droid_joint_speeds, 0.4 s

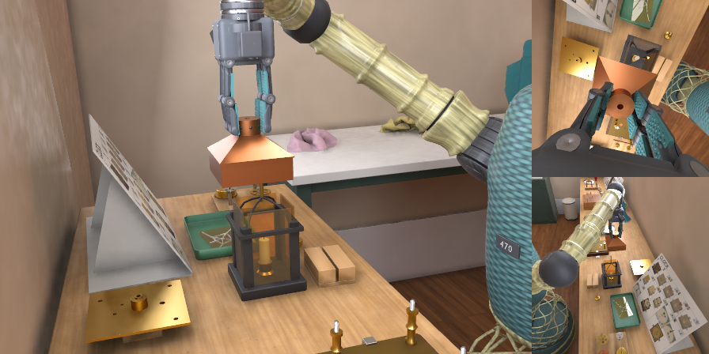R joints 131 28 79 93 -54 -97 -27, 675 -22 321, 0 1 -100, -100 -1 0, 35. Torso joints 416. Camera 846 747 462, -24 -93 -28, -97 26 -4

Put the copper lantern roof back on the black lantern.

[0.04, 0.36, -0.04, 0.37, -0.04, 0.01, 0.00, 1.00, -0.003]
